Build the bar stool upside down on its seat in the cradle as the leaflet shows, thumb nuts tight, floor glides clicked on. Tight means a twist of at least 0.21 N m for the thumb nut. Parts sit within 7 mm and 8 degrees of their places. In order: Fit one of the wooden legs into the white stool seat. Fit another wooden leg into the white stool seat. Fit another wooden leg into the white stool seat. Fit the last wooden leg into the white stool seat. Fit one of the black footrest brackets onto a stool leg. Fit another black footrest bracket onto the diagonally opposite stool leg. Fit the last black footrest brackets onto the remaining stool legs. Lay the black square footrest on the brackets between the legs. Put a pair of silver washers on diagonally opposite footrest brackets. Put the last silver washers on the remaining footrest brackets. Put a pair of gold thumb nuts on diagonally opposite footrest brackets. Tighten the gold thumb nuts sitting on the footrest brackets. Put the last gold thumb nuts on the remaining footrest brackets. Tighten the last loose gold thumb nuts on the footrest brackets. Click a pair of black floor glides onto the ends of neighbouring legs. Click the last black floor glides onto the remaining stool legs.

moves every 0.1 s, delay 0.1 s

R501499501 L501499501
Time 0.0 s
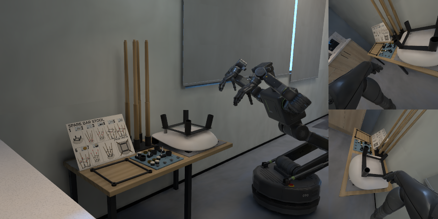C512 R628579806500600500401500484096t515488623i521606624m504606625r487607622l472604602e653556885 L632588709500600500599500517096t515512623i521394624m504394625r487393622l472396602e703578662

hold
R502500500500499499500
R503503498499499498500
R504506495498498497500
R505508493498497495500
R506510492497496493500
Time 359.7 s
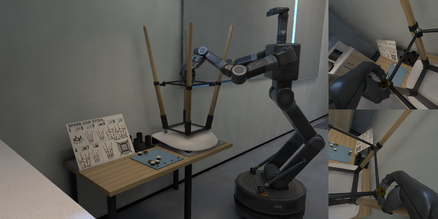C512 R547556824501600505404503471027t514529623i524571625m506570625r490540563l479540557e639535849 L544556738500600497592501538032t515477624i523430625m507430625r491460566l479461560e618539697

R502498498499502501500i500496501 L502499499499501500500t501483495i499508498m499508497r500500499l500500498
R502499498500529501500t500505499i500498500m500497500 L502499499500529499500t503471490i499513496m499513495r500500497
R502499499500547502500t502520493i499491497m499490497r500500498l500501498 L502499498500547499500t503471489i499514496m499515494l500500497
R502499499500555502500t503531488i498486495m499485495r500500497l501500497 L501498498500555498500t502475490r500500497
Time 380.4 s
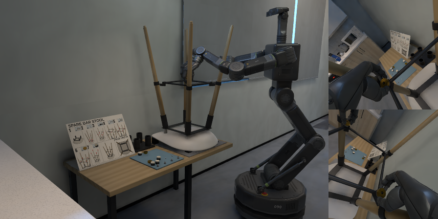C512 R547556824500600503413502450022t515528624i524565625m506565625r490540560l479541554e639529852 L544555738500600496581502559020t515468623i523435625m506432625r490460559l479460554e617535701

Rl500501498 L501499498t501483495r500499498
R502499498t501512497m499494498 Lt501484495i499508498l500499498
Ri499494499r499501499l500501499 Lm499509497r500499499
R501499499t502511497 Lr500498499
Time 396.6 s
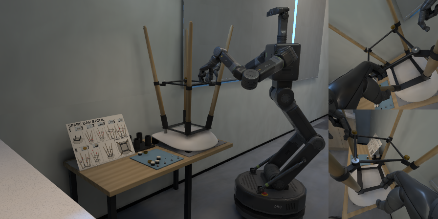C512 R601568813509594467401505489037t515521624i524573625m506573625r490540566l479539560e678551879 L576556743496600498577502437037t515479624i524427626m507427626r490460566l478461559e629545669

R539544494496492502500 L527524503500506499500
R540543493497493502500 L526525504500505500500
R540542493498493502500 L525525505501505500500
R541541491498493502500 L524526506501505499500
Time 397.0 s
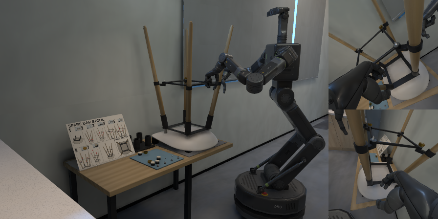C512 R617587811510592463402502478037t515521624i524573625m506573625r490540566l479539560e696553883 L586566745496600498572501431037t515479624i524427626m507427626r490460566l478461559e635551664

R542542489498494501500 L524526507500506499500
R542540487499494501500 L522526508500506499500
R541538487500495502500 L519525508500505499500
R537533488500496502500 L516522507500504499500
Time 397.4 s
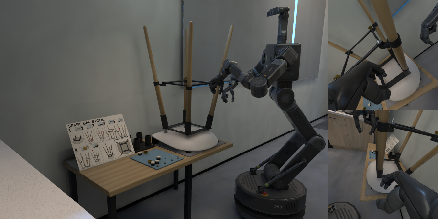C512 R634604807511592462405499469037t515521624i524573625m506573625r490540566l479539560e710553885 L596577748497600498567501425037t515479624i524427626m507427626r490460566l478461559e641556662

R531526489500497501500 L512517506500504500500
R518515493 L507509504
R507505497500499500500 L502503501
hold
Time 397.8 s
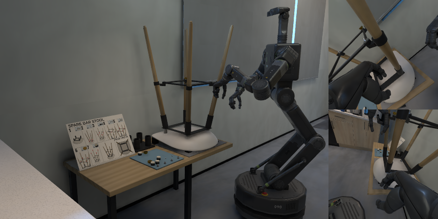C512 R646615802511592462406497465037t515521624i524573625m506573625r490540566l479539560e718555883 L601584750497600498563500422037t515479624i524427626m507427626r490460566l478461559e644560662

hold
hold
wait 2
R498500500 L498499499
hold
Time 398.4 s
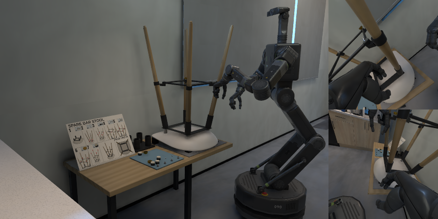C512 R646615802511592462406497465037t515521624i524573625m506573625r490540566l479539560e718554883 L601584750498600499563500422037t515479624i524427626m507427626r490460566l478461559e644560662

hold
R499500500
L500500499
hold
B500501500
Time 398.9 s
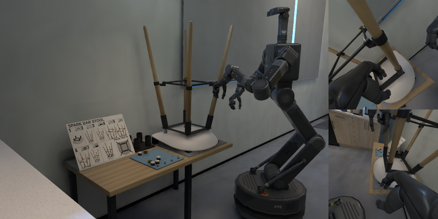C512 R646615803511592462406497465037t515521624i524573625m506573625r490540566l479539560e717555883 L601584750498600499563500422037t515479624i524427626m507427626r490460566l478461559e644559662

B502505498
R500499499 B504511496
B506516493
B507522491
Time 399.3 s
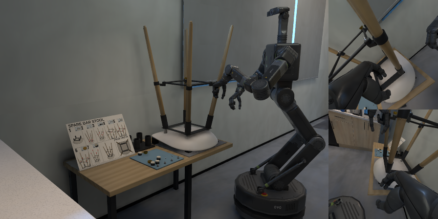C512 R645615801511592462406497465037t515521624i524573625m506573625r490540566l479539560e717555881 L600584749497600498562500422037t515479624i524427626m507427626r490460566l478461559e642559660

B509528489
B511533487
B513537485
B515542484
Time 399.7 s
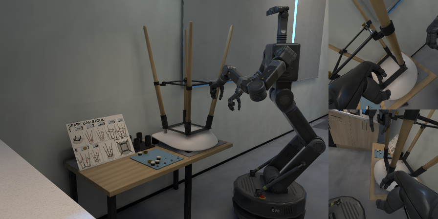C512 R641615791509592462405497469037t515521624i524573625m506573625r490540566l479539560e716555870 L593584740497600499559500419037t515479624i524427626m507427626r490460566l478461559e634559652

B517547482
B518551480
B519554478
B521558477
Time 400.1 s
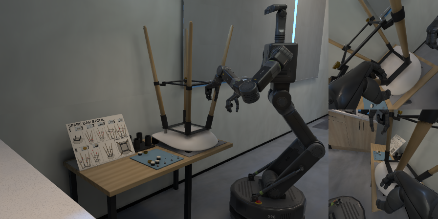C512 R632615775507592462403497474037t515521624i524573625m506573625r490540566l479539560e712555851 L582584727497600499555500416037t515479624i524427626m507427626r490460566l478461559e619559637

B522561476
B523564475
B524566474
B525568473
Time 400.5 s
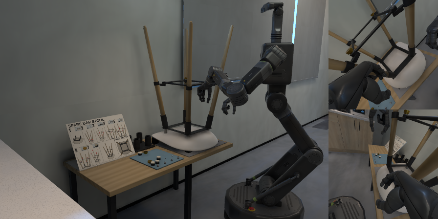C512 R621615756504592461402497481037t515521624i524573625m506573625r490540566l479539560e706555826 L567584712497600499548500413037t515479624i524427626m507427626r490460566l478461559e598559620

B525569472
B526571472
B526570472
B526571472
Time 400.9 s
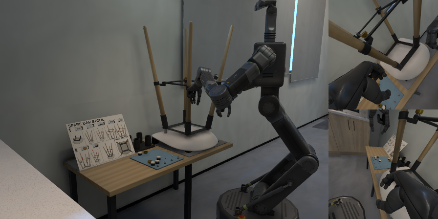C512 R606615735501592461401497489037t515521624i524573625m506573625r490540566l479539560e697555799 L549584695497600499541500409037t515479624i524427626m507427626r490460566l478461559e572559602

B526571471
B525569472
B525568473
B524567474
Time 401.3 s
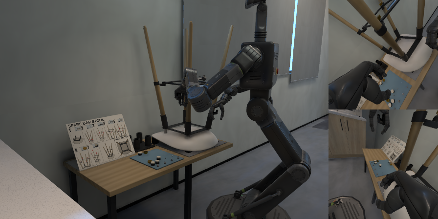C512 R589615715498592461400497498037t515521624i524573625m506573625r490540566l479539560e685555771 L529584680497600500533501406037t515479624i524427626m507427626r490460566l478461559e544559585

B523564475
B522562475
B522559476
B520555478
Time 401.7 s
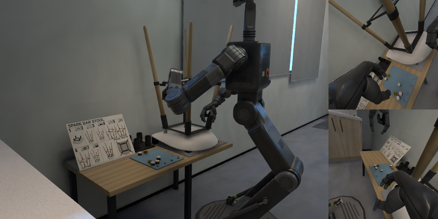C512 R572615698495592461400497505037t515521624i524573625m506573625r490540566l479539560e672555746 L510584668497600500526501403037t515479624i524427626m507427626r490460566l478461559e517559572

B518552480
B517548481
B515543483
B514539485
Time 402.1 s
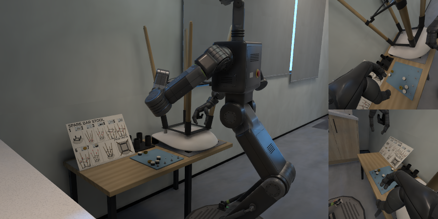C512 R558615686493592462401497511037t515521624i524573625m506573625r490540566l479539560e660555728 L494584660497600500520501402037t515479624i524427626m507427626r490460566l478461559e495559563

B512534487
B510528489
B508523491
B506518493
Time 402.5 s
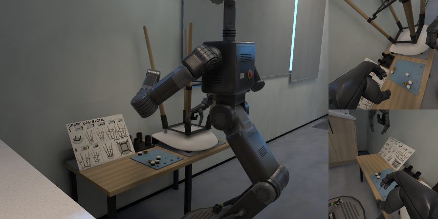C512 R549615679492592462401497515037t515521624i524573625m506573625r490540566l479539560e652555716 L484584655497600500517501401037t515479624i524427626m507427626r490460566l478461559e480559558

B504512495
B502506497
B503504498
B509508495
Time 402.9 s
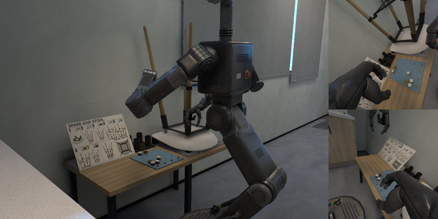C512 R546615676491592462401497516037t515521624i524573625m506573625r490540566l479539560e648555711 L480584653497600500515501401037t515479624i524427626m507427626r490460566l478461559e474559556

B520515490
B531523485
B540530481
B546535478
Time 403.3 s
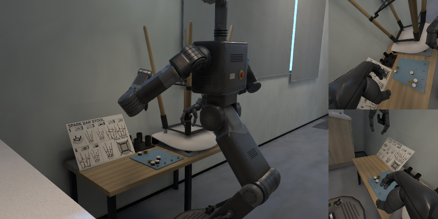C512 R537615678489592462402497519037t515521624i524573625m506573625r490540566l479539560e641555709 L471584657497600500512501401037t515479624i524427626m507427626r490460566l478461559e463559559

B550538476
B551538475
B550537475
B546534477
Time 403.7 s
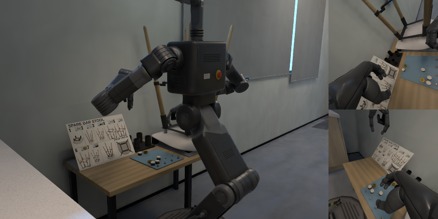C512 R515615681487592463404497526037t515521624i524573625m506573625r490540566l479539560e623555705 L447584665497600500505501400037t515479624i524427626m507427626r490460566l478461559e434559567

B540530481
B532524485
B521516489
B510508494
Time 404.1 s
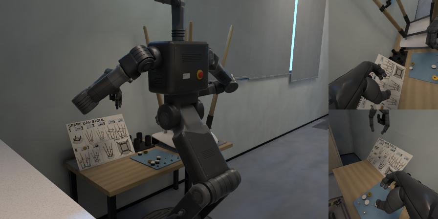C512 R498615685486592464405497532037t515521624i524573625m506573625r490540566l479539560e607555702 L430585672498600500500500400037t515479624i524427626m507427626r490460566l478461559e411559576

hold
hold
hold
hold
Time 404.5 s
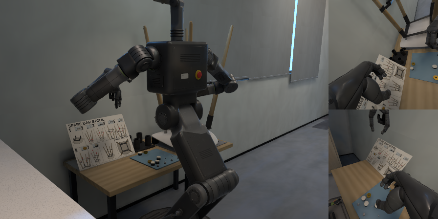C512 R498615685485592464405497532037t515521624i524573625m506573625r490540566l479539560e605554702 L430584673497600501499501400037t515479624i524427626m507427626r490460566l478461559e407559578

hold
hold
hold
hold
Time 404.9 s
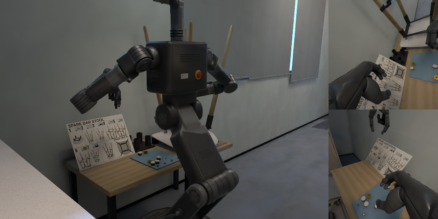C512 R498615685485592464405497532037t515521624i524573625m506573625r490540566l479539560e604555702 L429584673497600500499500400037t515479624i524427626m507427626r490460566l478461559e407559577

R497506504501500500500 L508511500500502500500
R494514508503500500500 L515524501500505499500
R490523513504500500500 L522537502499507499500
R488527515505501501500 L525541503500508499500
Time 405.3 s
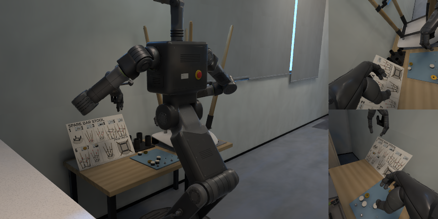C512 R496619687485593466405496532037t515521624i524573625m506573625r490540566l479539560e603556701 L434590673498600500495500400037t515479624i524427626m507427626r490460566l478461559e408561577

R486530516507502501500 L528544502500508499500
R485530516508502500500 L529545502500508499500
R484531515508503500500 L528544501500508500500
R483530515508504499500 L529544501500508499500
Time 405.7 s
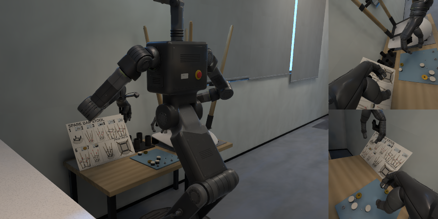C512 R491631694484595475406493533037t515521624i524573625m506573625r490540566l479539560e597565698 L445609674499600500483499401037t515479624i524427626m507427626r490460566l478461559e415569577

R482529516508505498500 L529544501500508499500
R480526518509505497500 L530544501500508499500
R478524520508504496500 L530543500501508500500
R477521521507504495500 L531543499501508500500
